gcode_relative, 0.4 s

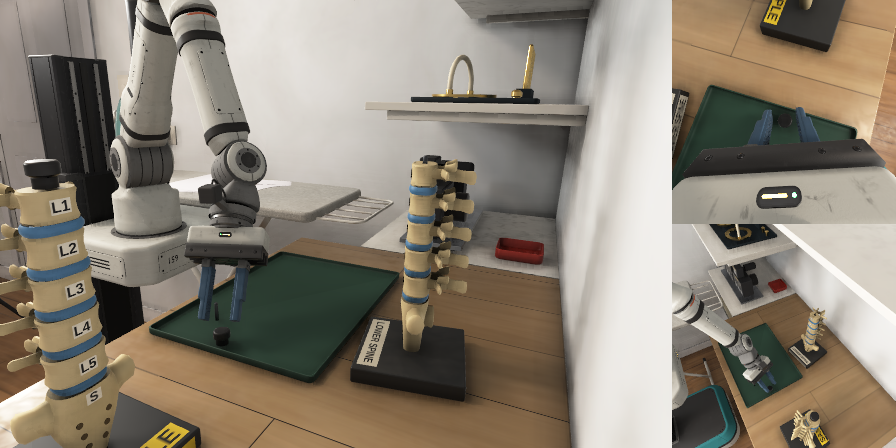R 496 -268 874, 22 -53 -82, -92 -38 0, 34. Camera 875 -694 1163, -41 87 -28, 90 43 1

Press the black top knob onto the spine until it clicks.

G91 G1 X-0.5 Y0.4 Z-22.4 A0.0 B0.0 C0.0 S0.0
